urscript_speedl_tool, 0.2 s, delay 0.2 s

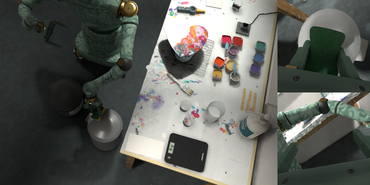R -350 1526 955, 93 7 -37, -36 39 -85, 110. L -148 1875 588, 22 82 -53, -80 46 39, 50. Camera 2380, 6 93 37, 100 -7 0

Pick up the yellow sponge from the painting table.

speedl(in_tool([-0.093, 0.071, 0.012, 0.00, -0.02, 0.13]), a=5) # right
rq_move(0) # right
speedl(in_tool([-0.023, 0.034, 0.056, 0.02, 0.03, 0.00]), a=5) # left
rq_move(143) # left
